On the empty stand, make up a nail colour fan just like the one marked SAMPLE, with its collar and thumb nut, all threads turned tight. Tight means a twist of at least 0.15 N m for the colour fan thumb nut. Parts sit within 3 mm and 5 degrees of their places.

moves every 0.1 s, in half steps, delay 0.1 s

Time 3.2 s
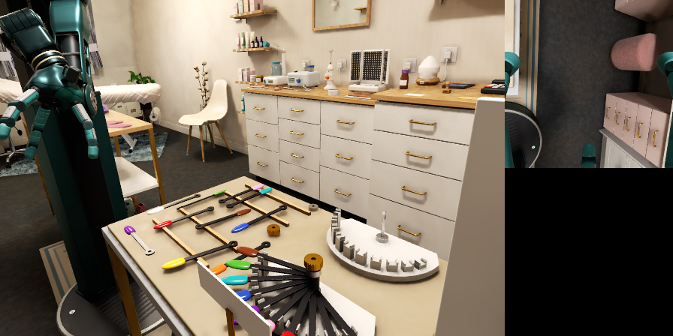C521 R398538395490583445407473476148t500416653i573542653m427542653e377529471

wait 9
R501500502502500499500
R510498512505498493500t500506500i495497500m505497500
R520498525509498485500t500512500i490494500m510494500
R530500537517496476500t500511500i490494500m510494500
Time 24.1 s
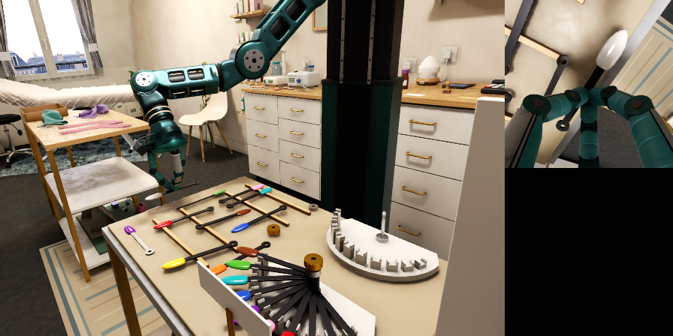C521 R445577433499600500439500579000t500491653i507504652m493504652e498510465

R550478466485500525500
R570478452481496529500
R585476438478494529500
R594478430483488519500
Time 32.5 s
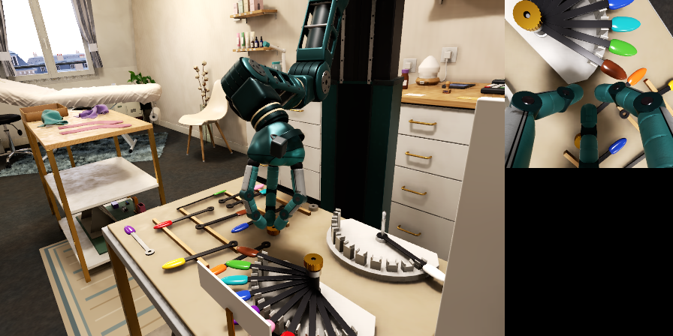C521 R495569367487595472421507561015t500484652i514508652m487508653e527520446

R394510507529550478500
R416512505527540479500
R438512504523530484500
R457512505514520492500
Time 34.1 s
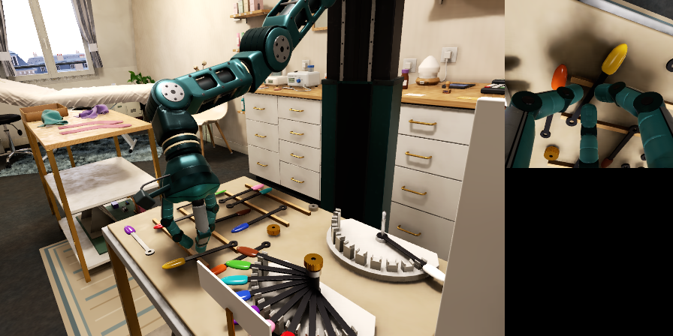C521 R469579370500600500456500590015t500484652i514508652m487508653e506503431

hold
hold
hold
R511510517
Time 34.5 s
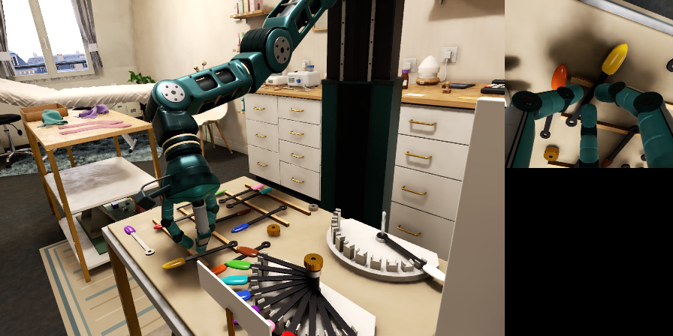C521 R469579370500600500456500590015t500484652i514508652m487508653e506503431

R520518536
R518518533500502500500
R510514516
R504514504
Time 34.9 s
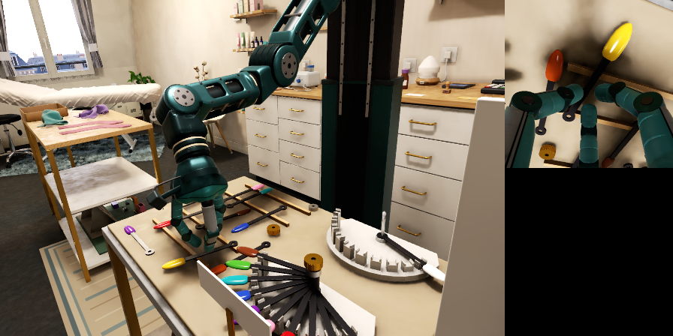C521 R472582375500600500456500590015t500484652i514508652m487508653e511512437

R500516500
R499512499
hold
R500500500
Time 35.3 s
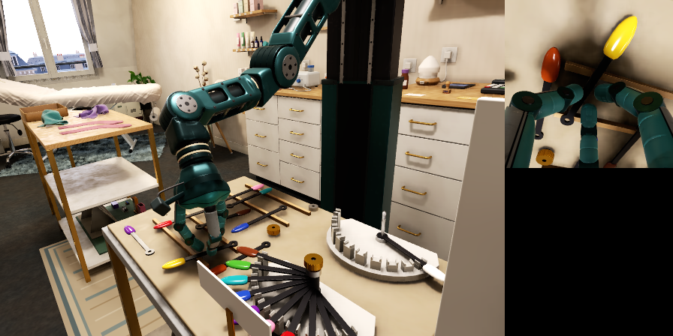C521 R473585376500600500456500590015t500484652i514508652m487508653e511512437

hold
hold
hold
Rt500505500i496498500m505497500
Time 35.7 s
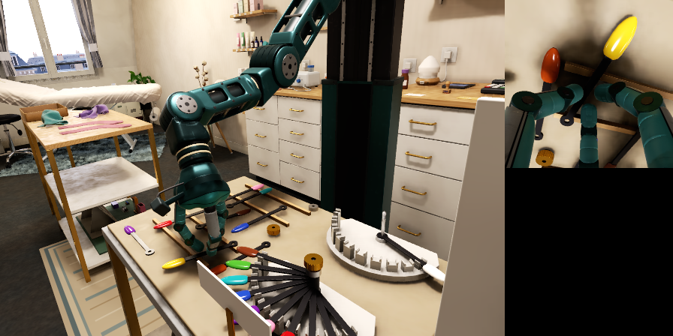C521 R473585376500600500456500590015t500484652i514508652m487508653e511512437

hold
Rt500505500i496498500m505497500
Rt500505500i496497500m505497500
Rt500505500i496497500m505497499
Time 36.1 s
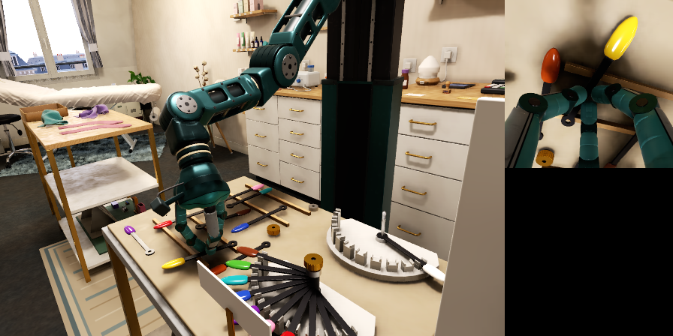C521 R473585376500600500456500590005t500489653i510506653m491505653e511512437

Rt500505500i495497500m505497499
Rm503498499
Rt500504498i495497497m507496496
Rt500507495i491495493m511494493
Rt500509494i489493491m513492491
R501502501i489494493
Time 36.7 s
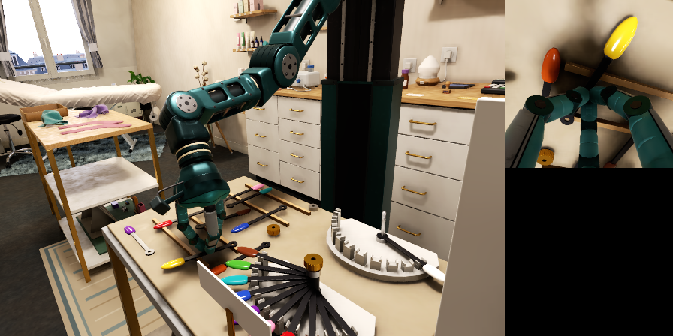C521 R473584376500600500456500590000t500491653i507504652m493504653e511512437

R501496501
R500490500
R500480500
R501482501
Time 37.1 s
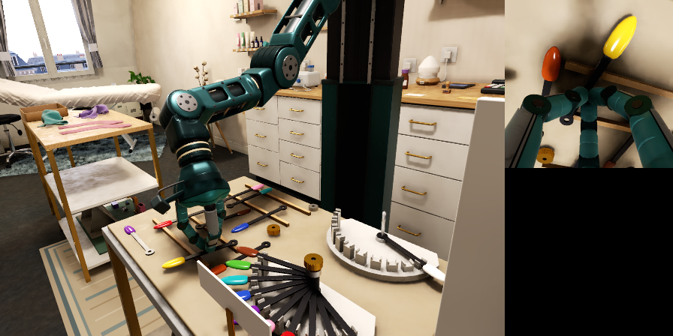C521 R473584376500600500456500590000t500491653i507504652m494504653e511512437

R500492500
R500498500
hold
hold
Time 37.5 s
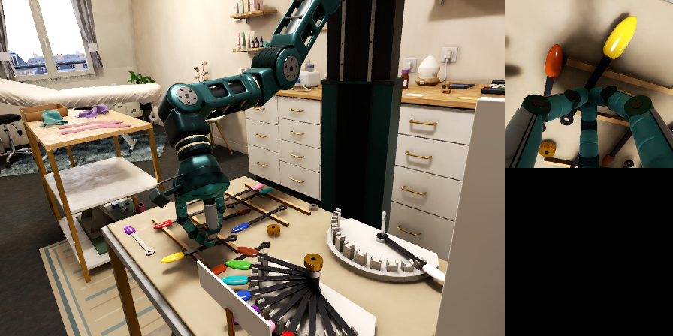C521 R473581376500600500456500590000t500491653i507504652m494504653e511513438

R511482497499496501500
R526466495494490503500
R545460493486482511500
R565462493478474518500
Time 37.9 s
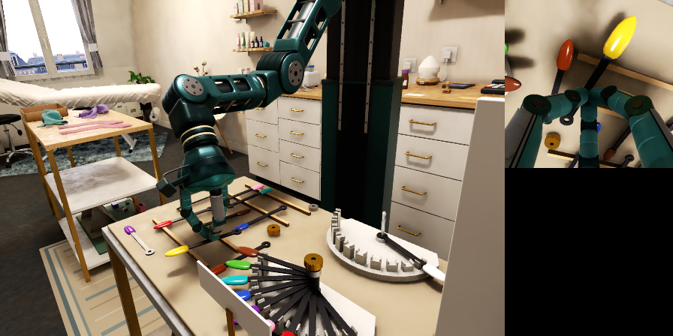C521 R476576375498600497452502588000t500491653i507504652m494504653e514516439

R586464492473466521500
R602466488470460521500
R608470486477456516500
R611472483487456512500
